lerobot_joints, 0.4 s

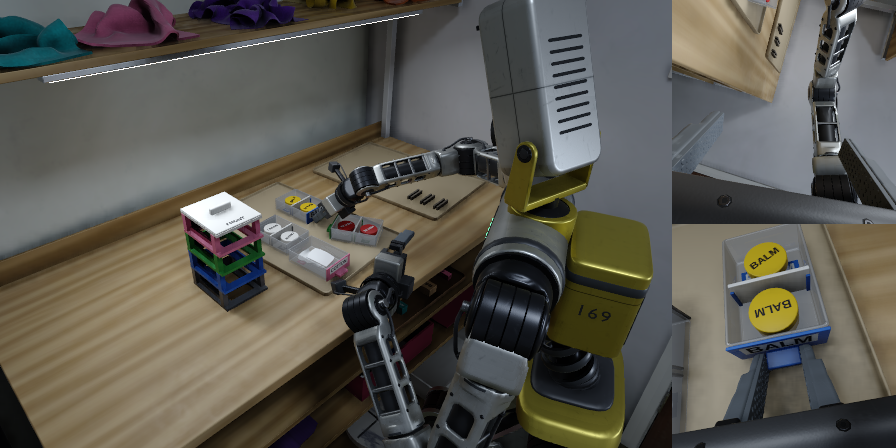R joints 66 53 -79 96 -144 64 68, 588 -300 21, 65 -17 -74, -25 -97 0, 31. L joints 3 20 -21 139 -99 69 -128, 265 -27 146, 0 -99 -17, 0 -17 99, 110. Torso joints 332. Base. Camera 46 761 738, 36 -77 -53, -90 -43 1
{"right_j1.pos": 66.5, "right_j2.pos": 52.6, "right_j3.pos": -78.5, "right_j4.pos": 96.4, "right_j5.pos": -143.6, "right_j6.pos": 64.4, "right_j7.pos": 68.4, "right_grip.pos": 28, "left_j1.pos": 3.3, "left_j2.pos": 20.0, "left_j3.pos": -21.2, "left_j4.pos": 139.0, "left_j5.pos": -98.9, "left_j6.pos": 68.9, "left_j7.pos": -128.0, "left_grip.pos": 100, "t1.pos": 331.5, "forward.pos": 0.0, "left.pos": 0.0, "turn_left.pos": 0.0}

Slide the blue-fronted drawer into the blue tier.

{"right_j1.pos": 69.5, "right_j2.pos": 52.1, "right_j3.pos": -76.5, "right_j4.pos": 98.2, "right_j5.pos": -141.8, "right_j6.pos": 71.6, "right_j7.pos": 70.0, "right_grip.pos": 0, "left_j1.pos": 3.3, "left_j2.pos": 20.1, "left_j3.pos": -21.1, "left_j4.pos": 139.0, "left_j5.pos": -98.8, "left_j6.pos": 68.9, "left_j7.pos": -128.1, "left_grip.pos": 100, "t1.pos": 331.6, "forward.pos": 0.0, "left.pos": 0.0, "turn_left.pos": 0.0}
